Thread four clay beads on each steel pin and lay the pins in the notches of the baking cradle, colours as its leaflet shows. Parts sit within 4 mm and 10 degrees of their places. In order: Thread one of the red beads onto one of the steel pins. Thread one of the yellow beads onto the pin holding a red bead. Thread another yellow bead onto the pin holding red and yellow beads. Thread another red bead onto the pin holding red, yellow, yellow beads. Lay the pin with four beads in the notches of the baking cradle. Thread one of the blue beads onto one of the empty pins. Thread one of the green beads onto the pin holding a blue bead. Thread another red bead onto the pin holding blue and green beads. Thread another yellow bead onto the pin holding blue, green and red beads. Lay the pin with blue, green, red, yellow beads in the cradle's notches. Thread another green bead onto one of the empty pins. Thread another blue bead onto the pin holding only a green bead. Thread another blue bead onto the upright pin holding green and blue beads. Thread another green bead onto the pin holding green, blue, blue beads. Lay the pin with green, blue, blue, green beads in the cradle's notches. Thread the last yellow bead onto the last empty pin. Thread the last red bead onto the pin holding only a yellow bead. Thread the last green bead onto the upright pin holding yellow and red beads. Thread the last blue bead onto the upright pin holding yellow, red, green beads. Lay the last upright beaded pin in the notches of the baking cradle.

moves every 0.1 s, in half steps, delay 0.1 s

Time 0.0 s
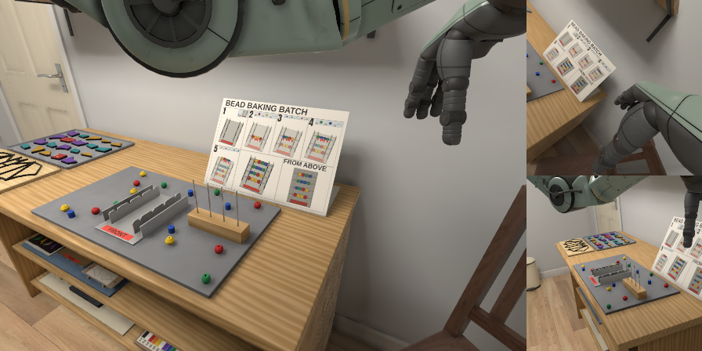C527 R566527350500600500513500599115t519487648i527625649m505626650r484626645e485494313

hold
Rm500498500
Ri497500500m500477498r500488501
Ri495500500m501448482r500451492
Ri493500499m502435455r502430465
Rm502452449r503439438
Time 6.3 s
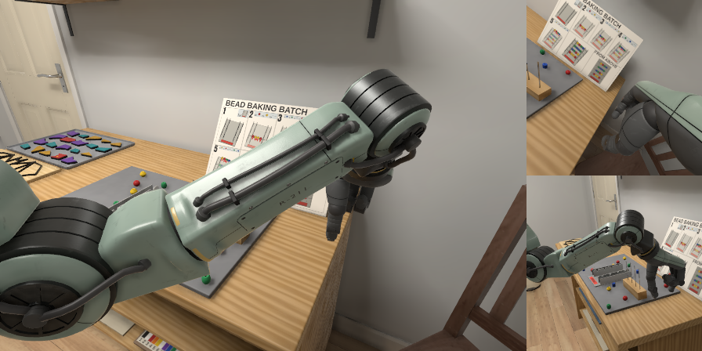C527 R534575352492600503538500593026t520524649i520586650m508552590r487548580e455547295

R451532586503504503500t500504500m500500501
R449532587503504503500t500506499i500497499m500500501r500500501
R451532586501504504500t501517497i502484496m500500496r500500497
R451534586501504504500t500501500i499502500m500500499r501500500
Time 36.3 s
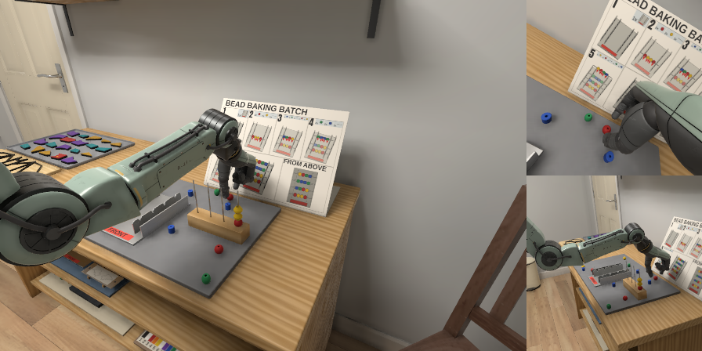C527 R479600423485598508546500589019t519530649i520583650m508552589r487548579e429551319

R499512498t500504500i500495500
Rt500504500i501495500
R500502500t500504500i501495500
Rt500504500i501495500
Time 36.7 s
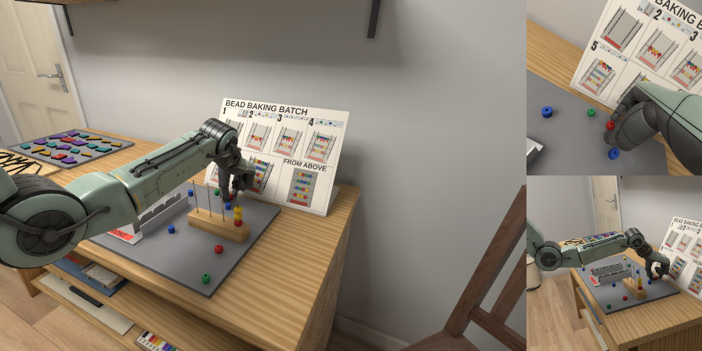C527 R479604423484598508546500589010t520535649i521577650m508552589r487548579e429551319

Rt499505500i500495500
Rt500505500i500495500
Rt500502499i500499499
Rt500506498i501495498m500500498r500500498
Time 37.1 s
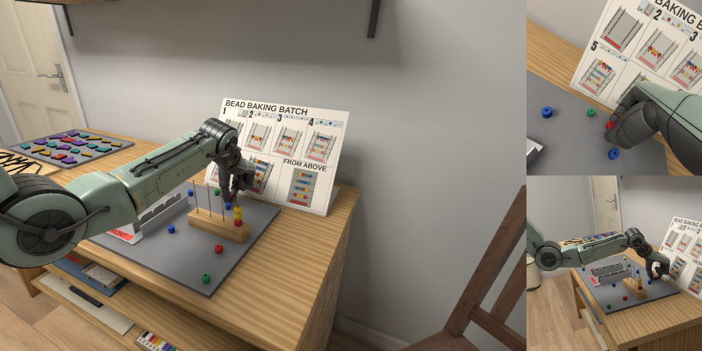C527 R479604423484598508546500589006t520537649i521573651m508552590r487548579e429551319

Rm500499496r500500496
Rt500507498
R500498500i501495499m500500496r500500496
R503490497m500500496r500500497
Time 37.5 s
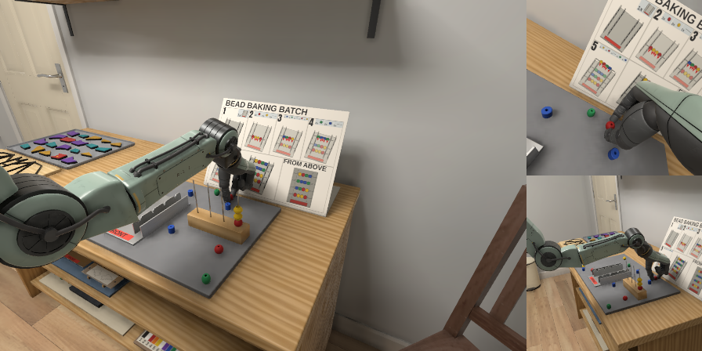C527 R479604423484598508546500589005t520538649i521572650m508551586r487548576e429551319

R516466486m500500496r500500497
R530442471t501505499m500500496r500501497
R539432453m500501497
R546432436i500494498r500501498
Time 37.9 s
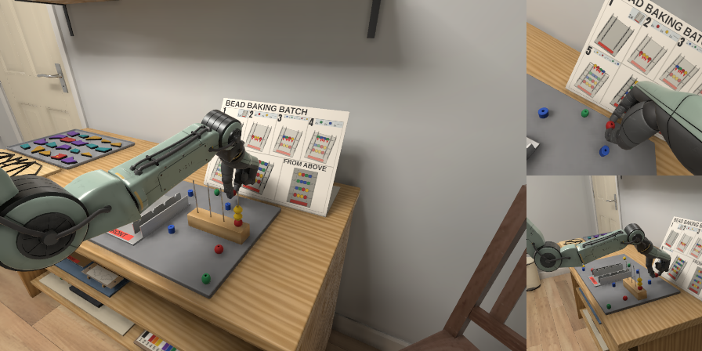C527 R482597420485598508546500589004t519539648i522572650m508552582r487549572e430552318

R544432428m500501499r500501499
R538432426m500501499
R530436420t502506499
R522438415
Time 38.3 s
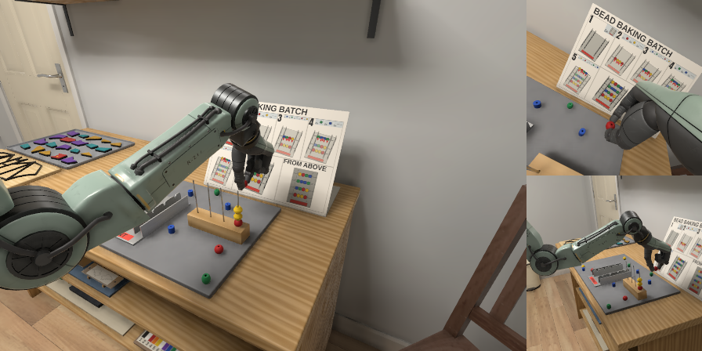C527 R492581404485598509546499589005t519538649i521572650m508553580r487550570e434553312

R514440411
R506450411
R497478423
R494504443
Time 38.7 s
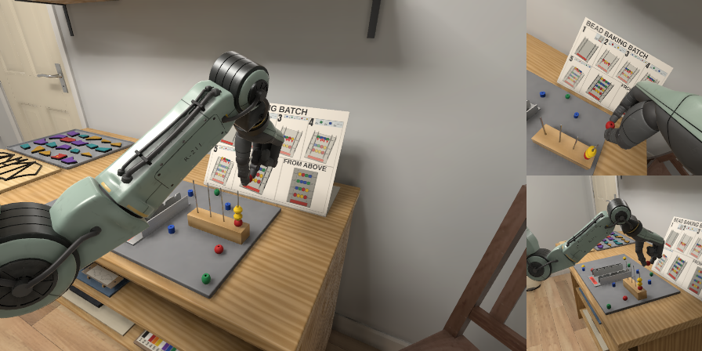C527 R495568385485598509546499589005t520538649i521572650m508553579r487550570e435555304

R496508470
Rt501505499i501496499
R500502500
Rt500504499i500497499m500499501r500500501
